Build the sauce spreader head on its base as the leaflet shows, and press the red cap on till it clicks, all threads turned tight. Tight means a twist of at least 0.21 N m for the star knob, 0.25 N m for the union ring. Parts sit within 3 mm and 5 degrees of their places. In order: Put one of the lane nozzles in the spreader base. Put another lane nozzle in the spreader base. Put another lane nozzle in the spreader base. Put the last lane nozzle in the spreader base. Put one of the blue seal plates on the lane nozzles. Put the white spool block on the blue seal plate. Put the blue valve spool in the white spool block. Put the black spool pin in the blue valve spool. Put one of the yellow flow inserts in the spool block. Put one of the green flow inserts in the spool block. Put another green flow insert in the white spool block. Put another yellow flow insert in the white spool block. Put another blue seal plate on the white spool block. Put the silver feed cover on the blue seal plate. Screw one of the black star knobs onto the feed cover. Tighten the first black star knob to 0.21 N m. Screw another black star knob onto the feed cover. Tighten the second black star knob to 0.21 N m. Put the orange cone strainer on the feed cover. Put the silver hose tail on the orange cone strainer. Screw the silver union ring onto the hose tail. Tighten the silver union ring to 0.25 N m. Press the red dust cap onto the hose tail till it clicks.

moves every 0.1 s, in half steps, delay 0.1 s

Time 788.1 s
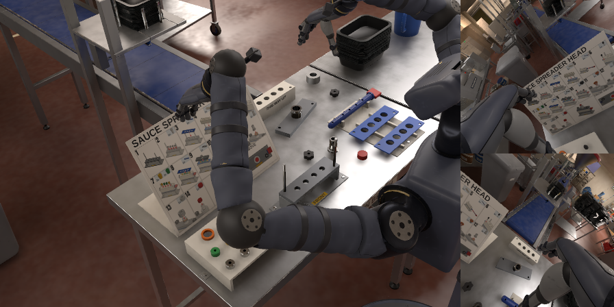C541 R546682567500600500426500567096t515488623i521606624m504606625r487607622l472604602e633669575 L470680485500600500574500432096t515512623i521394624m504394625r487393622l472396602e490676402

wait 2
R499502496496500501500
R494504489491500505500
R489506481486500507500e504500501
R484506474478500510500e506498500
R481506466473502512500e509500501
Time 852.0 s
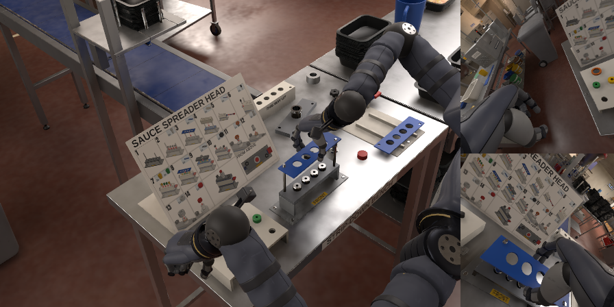C541 R533725504501600502430499571052t515512624i523578625m507578625r490543556l478542551e598673551 L464704398500600500588500452014t515474624i515433625m506457575r490460566l479461560e529703339

R501496502
R499500503
R498500501
R499500496
R501500496
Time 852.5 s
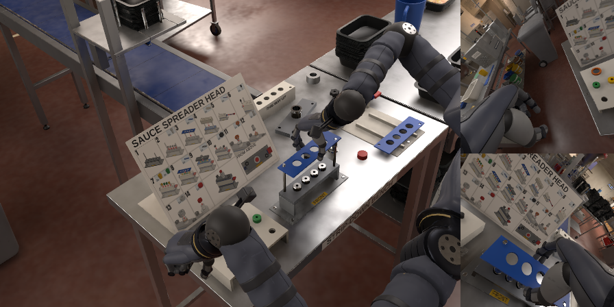C541 R533725505501600502430499571052t515512624i523578625m507578625r490543556l478542551e598672551 L464704398500600500588500452014t515474624i515433625m506457575r490460566l479461560e529703339

R503502497
R506502498
R504500501
R503500503
R501500504
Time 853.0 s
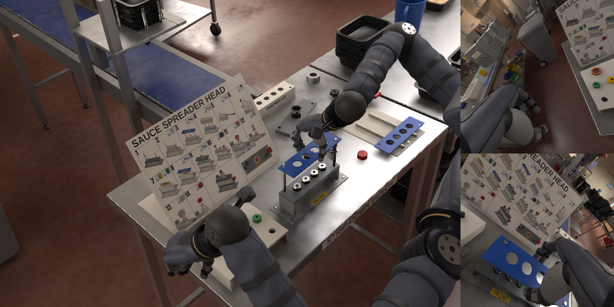C541 R534725504501600502430499571052t515512624i523579625m507579625r490543556l478542551e598672551 L464704398500600500588500452014t515474624i515433625m506457575r490460566l479461560e529703339

hold
R497500499
hold
hold
hold
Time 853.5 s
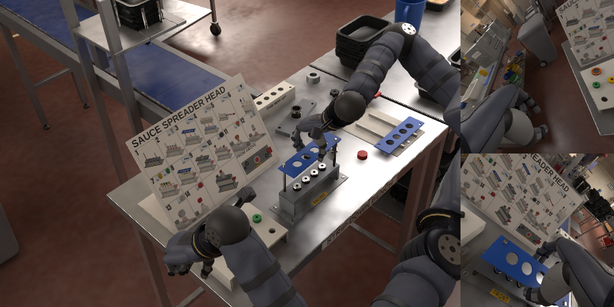C541 R533725504501600502430499571052t515512624i523579625m507579625r490543556l478542551e598673551 L464704398500600500588500452014t515474624i515433625m506457575r490460566l479461560e529703339

R502510499501500502500
R502520499499500503500
R501530502499500503500e499508504
R501538502499500503500
R500540500
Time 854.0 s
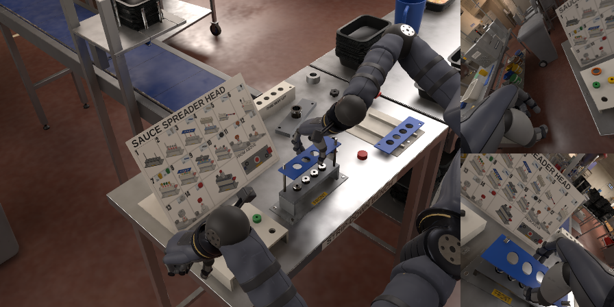C541 R533729504499600502430498571052t515512624i523579625m507579625r490543556l478542551e598674552 L464704398500600500588500452014t515474624i515433625m506457575r490460566l479461560e529703339

R502540499
R500538500
R500540500
R500540500t499511499i500495500m499495500
R502538499
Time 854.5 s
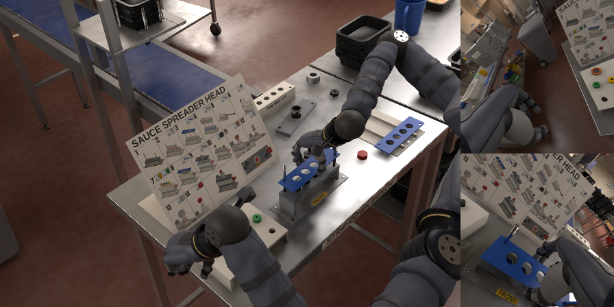C541 R533740505499600502430498571052t515512624i523579625m507579625r490543556l478542551e595679553 L464704398500600500588500452014t515474624i515433625m506457575r490460566l479461560e529703339

R502530499
R500522500
R500516500
R501510502
R501506502e500496500
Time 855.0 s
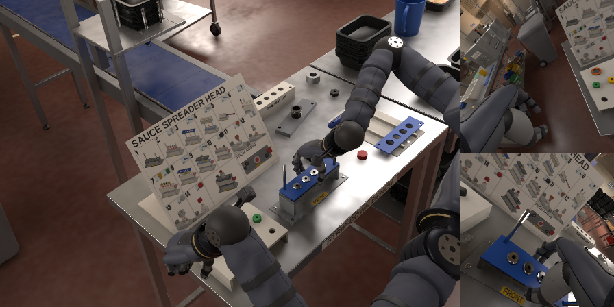C541 R533748504498600502430498571052t514512624i524579626m506579626r490543556l478542551e593684553 L464704398500600500588500452014t515474624i515433625m506457575r490460566l479461560e529703339

hold
hold
hold
Rt500508500i500496500m500496499
R500500500500498500500t500503500i500499500m500499500
Rt500499500i500501500m500501500
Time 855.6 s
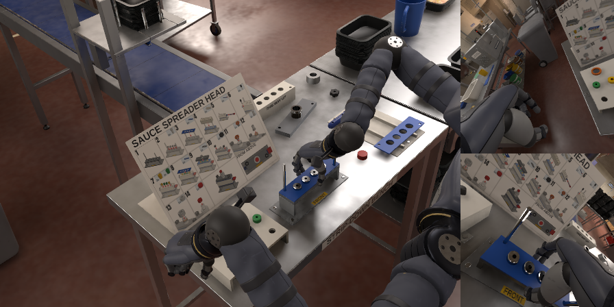C541 R533749505498600502430498571052t514512624i524579626m506579626r490543556l478542551e593683553 L464704398500600500588500452014t515474624i515433625m506457575r490460566l479461560e529703339

R501498502500500500500t500498500i500502500m500502500
R499480509t500497500i500503500m500504500
R497460522t500496500i500505500m500505500
R491456557t500492500i500509500m500510500r500499502l501498502
R486464590t500495500r500498506l500499503
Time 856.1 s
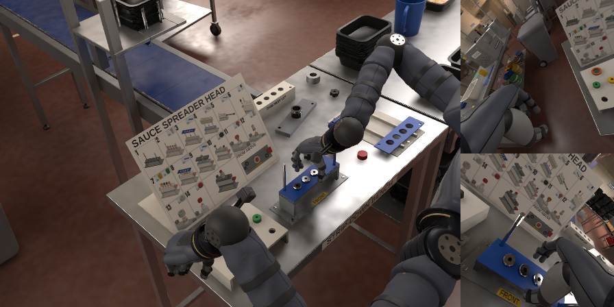C541 R533746506498600502430498571058t514509624i524582626m506582626r490543556l478542551e596681554 L464704398500600500588500452014t515474624i515433625m506457575r490460566l479461560e529703339

R486476607m500505500r500498506l500498506
R485482612498502501500t501500500r500500502e561510539
R483488611r500500502l500500503e554508531
R482490609r500500502l501500502
R483490611
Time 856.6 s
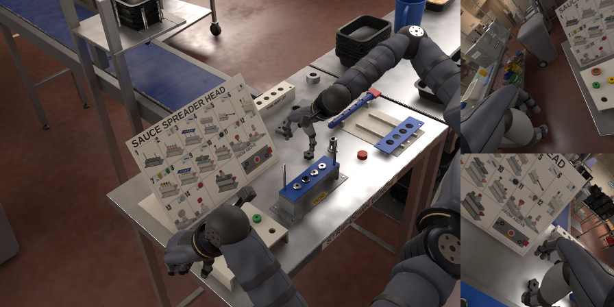C541 R529738534499600501430499572072t515503624i524590626m506591626r490541562l478539557e611683565 L464704398500600500588500452014t515474624i515433625m506457575r490460566l479461560e529703339

R484494612r500500502
R485496612499502498500r500500502l500500501
R485498610e519512510
R482498609e515510507
R482500609e507516506
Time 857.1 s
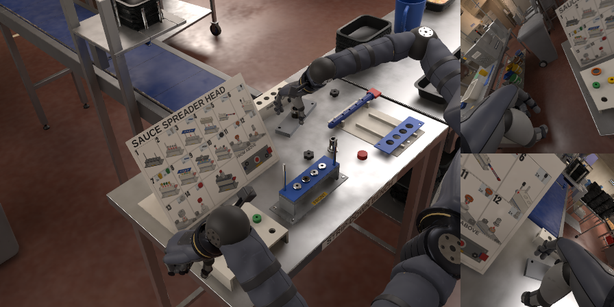C541 R524736564500600500431500572072t515503624i524590626m506591626r490541565l478539559e620687570 L464704398500600500588500452014t515474624i515433625m506457575r490460566l479461560e529703339

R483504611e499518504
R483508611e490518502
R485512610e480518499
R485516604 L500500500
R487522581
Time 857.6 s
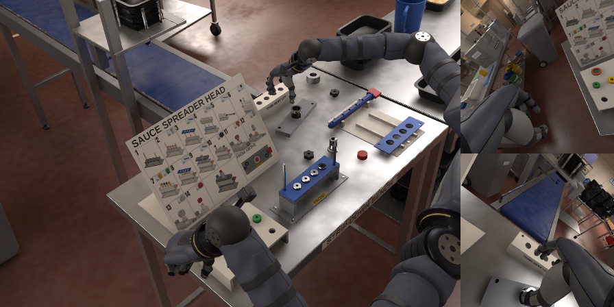C541 R520738594500600500431500572072t515503624i524590626m506591626r490541566l478539560e618692571 L464704398500600500588500452014t515474624i515433625m506457575r490460566l479461560e529703339

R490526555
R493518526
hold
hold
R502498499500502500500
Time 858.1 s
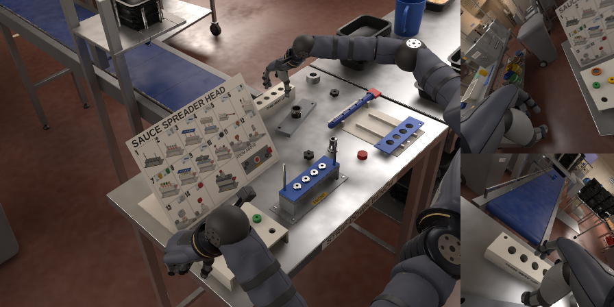C541 R518743607500600500431500572072t515503624i524590626m506591626r490541566l478539560e614696570 L464704398500600500588500452014t515474624i515433625m506457575r490460566l479461560e529703339

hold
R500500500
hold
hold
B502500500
